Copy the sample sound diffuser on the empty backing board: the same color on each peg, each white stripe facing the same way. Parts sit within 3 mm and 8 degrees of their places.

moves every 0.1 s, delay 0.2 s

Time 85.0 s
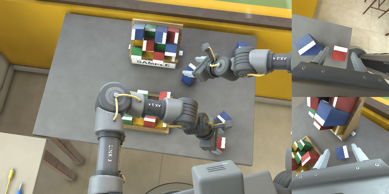C568 R546807408452576543566500575070e633721368 L573820333554584492485500401066e477742343

hold
hold
hold
hold
hold
hold
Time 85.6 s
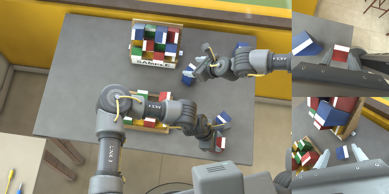C568 R546807408452576543566500575070e633721368 L573823333554584492485500401043e477744343

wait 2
L499501500
L498493501500498501500
L495483502500495501500
L491474507500487500500
L484472512500479500500
L477472517500470500500
L471474520500465500500
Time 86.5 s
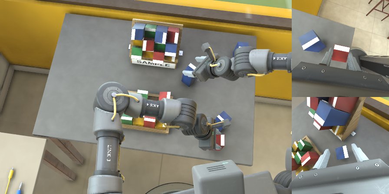C568 R546807408451576543566500575070e633721368 L571817334554584498496500400043e475741343

L469476522500462500500e489470498
L468478522500461500500e498465497
L468480522500461500500
L468482521500461500500
L467483521500461501500
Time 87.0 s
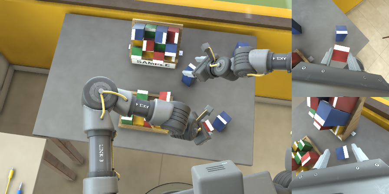C568 R546807408452576543566500575070e633721368 L556805344546584528553499415043e468728343

L466485520500461501500
L465485520501460501500e529461491
L465486519500460501500e532455486
L464486518500460501500e534450481
L464486518500460501500e531456480
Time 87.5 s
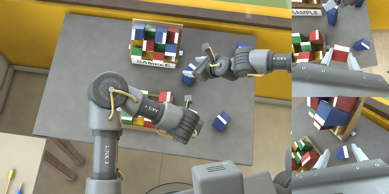C568 R546807408452576543566500575070e633721368 L540797354521584551593499464043e476711340

L463486517500460501500e524469484
L464487517500460501500e521474485
L463489516500460500500e516482488
L464490515500460500500e512489492
L465492514500461500500e511492493
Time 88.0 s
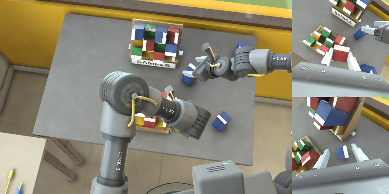C568 R546807408452576543566500575070e633721368 L523791362485584552596500529043e489693332

L466493514500461501500e510496496
L467495513500462501500e506504501
L467499512500461500500e502511506
L468506511500463500500e506512505
L471511511500466500500e508515506
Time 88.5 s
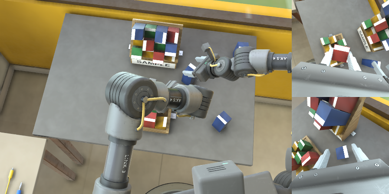C568 R546807408452576543566500575070e633721368 L507788368456584532559500581043e493690330

L478517508500473500500
L485521506500481500500
L491521503500489500500
L496517501
L499509500501498500500
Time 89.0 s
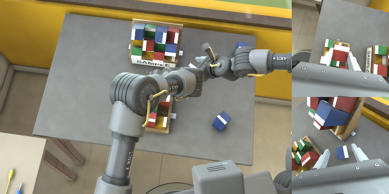C568 R546807408452576543566500575070e633721368 L495795372447584508516500599043e495699334

hold
hold
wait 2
L500501499
L500503498
L499505497
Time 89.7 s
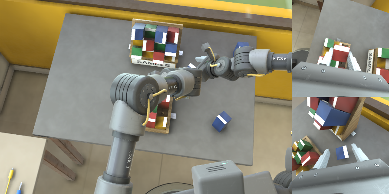C568 R546807408452576543566500575070e633721368 L495798372446584507513499599043e495703335

L499505497499501501500
L499505497
L500505497
L500505496
L500506497
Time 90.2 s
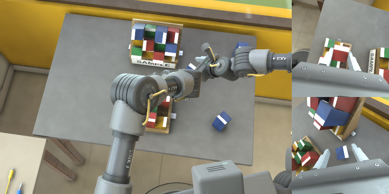C568 R546807408452576543566500575070e633721368 L494801371446584507514500599043e495704336

L500506499
L500506500
L500506500
L500506499
L500506499
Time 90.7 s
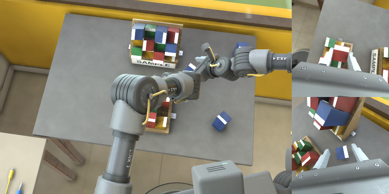C568 R546807408452576543566500575070e633721368 L494803371446584507514500599043e495706337

L500506500
L500506500
L500506500
L500506500
L500506500
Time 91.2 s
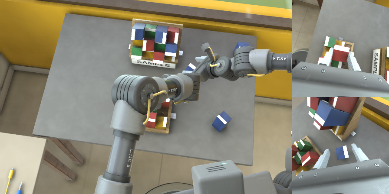C568 R546807408452576543566500575070e633721368 L494807370446584507514501599043e495709337

L500506500
L500506500
L499506500
L499506499
L500506499
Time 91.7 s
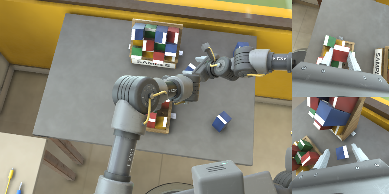C568 R546807408452576543566500575070e633721368 L495810371446584507514500599043e496711338

L500506499
L500507500
L500506500
L500506500
L500506500
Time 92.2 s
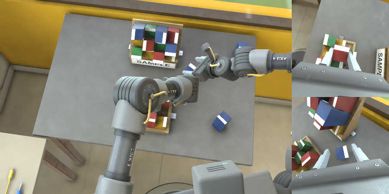C568 R546807408452576543566500575070e633721368 L494813370446584507514501599043e496714339

L500506500
L500506500
L500506500
L500506499
L500506499
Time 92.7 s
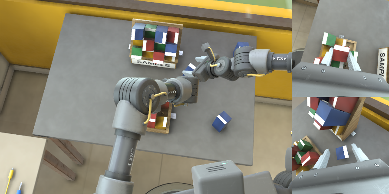C568 R546807408452576543566500575070e633721368 L494816371446584507514501599043e496716339

L500506499
L500507500
L500506500
L500505500
L500503500
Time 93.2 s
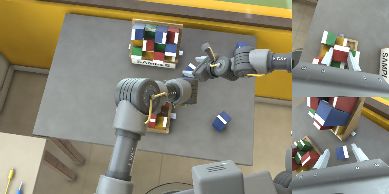C568 R546807408452576543566500575070e633721368 L494819370446584507514501599043e496719340

hold
hold
hold
L500500500
hold
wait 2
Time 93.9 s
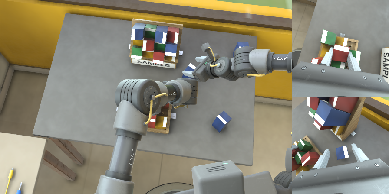C568 R546807408452576543566500575070e633721368 L494820370446584507514500599043e496720340

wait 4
R499507500499499500500 L500500500500500500513
R499514500
R500521500
R500523500500500500491
R500520500e500518502
R499514499500500500460e499515502 L500498500
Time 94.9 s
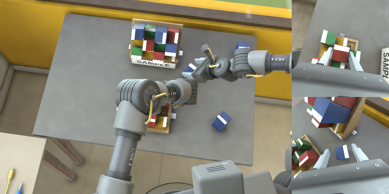C568 R546811408451577541565501576070e632724369 L494820370446584507514500599056e497720340

R500507500501500500465 L500492500
L499483499
L497470499500503500500
L495462499500508501514
L489466498501519502500
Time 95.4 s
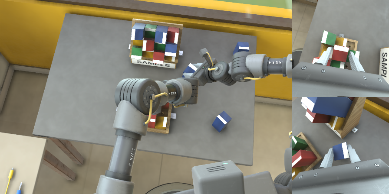C568 R546817408451576542565500576043e632730370 L495817370446584507514500599056e496718340

L484476496501529503500
L481485494501536503500e475467491
R500501500 L481489494501537503500e473473492
R500493500 L482493494502537503500e462486497
R499482499500501500500 L483495494502536502500e456493498
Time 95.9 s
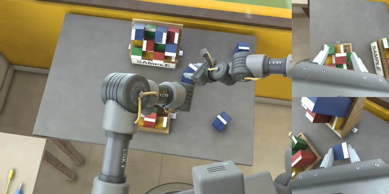C568 R546817408451576542565500576043e632730370 L489804369449582527547500588070e488701336

R496466499500502500500 L483496493503536502500
R493456496500505500500 L483496492503536502500
R485447492500510500500 L484496491504537501500e425510493
R476444487500517500500 L485498491503537501500e403521486
R466452483500522499500 L485499491503534500500
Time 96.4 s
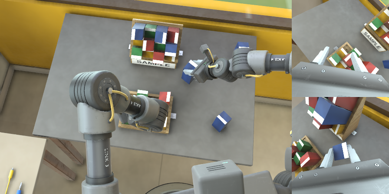C568 R545807407452577543567500574043e632723369 L481801366471578555589500546070e468696334

R461463480500526499500e419452497 L485500492503531499500
R461475478500528499500e407459491 L488499492503528499500e389555446
R461482477500529500500e400467483 L489499492503528499500
R460489475500530500500 L489499491503529499500
R457495474500532500500e394485465 L487499490504531498500
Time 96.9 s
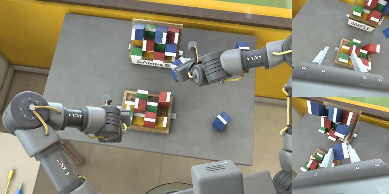C568 R530786399470577556589501546043e604701367 L475800361505575566600500493070e420711319

R456502473500533499500e397496458 L487499489504532498500
R463510476501528499500e414508461 L488499490503529497500
R473519480501521500500e436514468 L491498492503525497500
R486522489500512501500e461513480 L495499494502519498500
R495518496 L498499496501513499500
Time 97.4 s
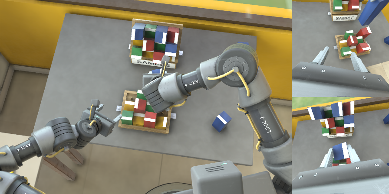C568 R511785387502577564600500498043e558696351 L469800356536572559585501447070e391731286

R500510499500501500500 L499499498500507499500
L500499499500503499500
hold
hold
hold
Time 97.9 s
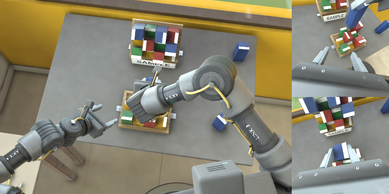C568 R507792385508577564599500487043e547701346 L467800354549570552573500431070e388733278

R501501500
R502502499
R503504498
R503505497499501500500
R503505497
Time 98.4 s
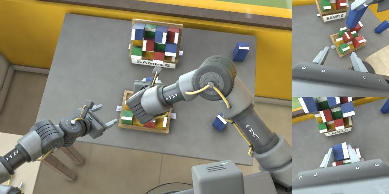C568 R507793384508577564599500487043e547701346 L467800354549570552573500431070e388734278

R503505497
R503505497
R503505498
R502505498
R502505499
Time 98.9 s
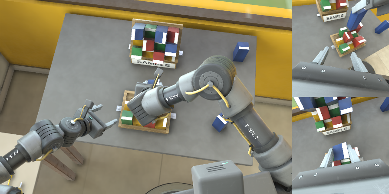C568 R509795383509577563599500486043e547702347 L467800354549570552573500431070e388734278

R501506499
R500506500
R500506500
R500506500
R500506499
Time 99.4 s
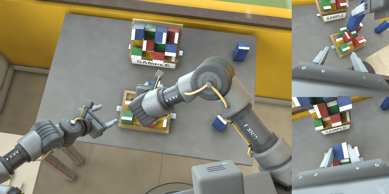C568 R509798383509577563599500486043e547704348 L467800354549570552573500431070e388734278

R500506499
R500506500
R500506500
R500506500
R501506500
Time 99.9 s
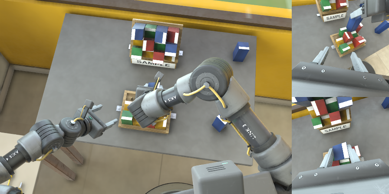C568 R509801383509577563599500486043e546707348 L467800354549570552573500431070e388734278

R501506500
R500506499
R500506499
R500506500
R500506500
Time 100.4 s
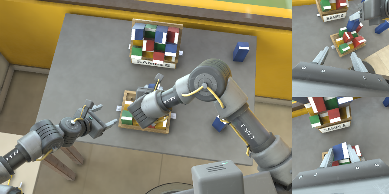C568 R509805383509577563599500486043e545709349 L467800354549570552573500431070e388734278

R500506500
R500506500
R501506500
R501506499
R501506499
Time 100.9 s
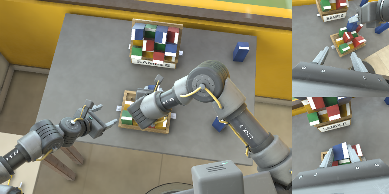C568 R509808383509577563599500486043e545712349 L467800354549570552573500431070e388734278

R500506500
R500506500
R500506500
R500506500
R500506500
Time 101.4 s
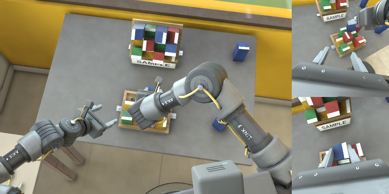C568 R509811383509577563599500486043e544714349 L467800354549570552573500431070e388734278

R500506500
R501506500
R501505500
hold
R500500500
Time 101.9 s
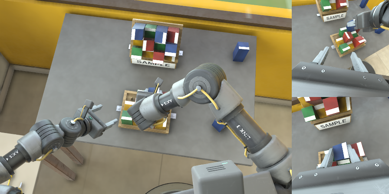C568 R509814383509577563599500486043e543717349 L467800354549570552573500431070e388734278

hold
hold
hold
hold
hold
R500494499
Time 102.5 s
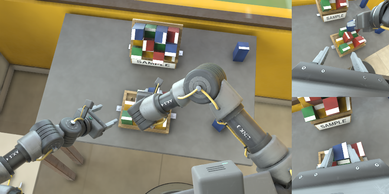C568 R509814383509577563599500486043e543717349 L467800354549570552573500431070e388734278

R500489499
R500489500
hold
hold
hold
R501495500
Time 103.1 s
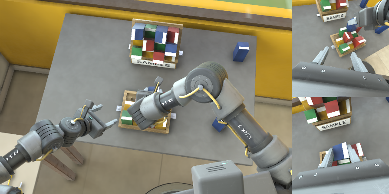C568 R509811383509577563599500486043e544714349 L467800354549570552573500431070e388734278

R501471500
R501448500
R500455500
R501481499
R500503500
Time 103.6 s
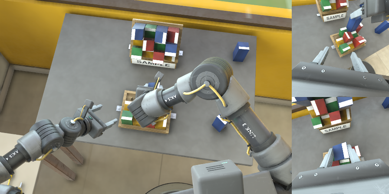C568 R509798383508577563599500486043e547707349 L467800354549570552573500431070e388734278

R499507501
R499507500
R501506499
R501506499
R501506500
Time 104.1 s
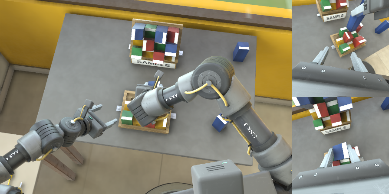C568 R509799383509577563599500486043e547705349 L467800354549570552573500431070e388734278

R500506500
R500506500
R500506499
R500506500
R501506500
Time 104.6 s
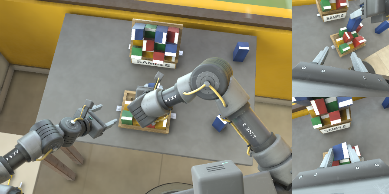C568 R509802383509577563599500486043e546708349 L467800354549570552573500431070e388734278

R501506500
R500506500
R500506500
R500506500
R501506499
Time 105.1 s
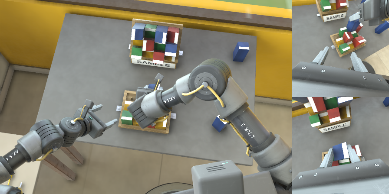C568 R509805383509577563599500486043e546710349 L467800354549570552573500431070e388734278

R500506499
R500506499e497502498
R500506500
R500506500
R500506500
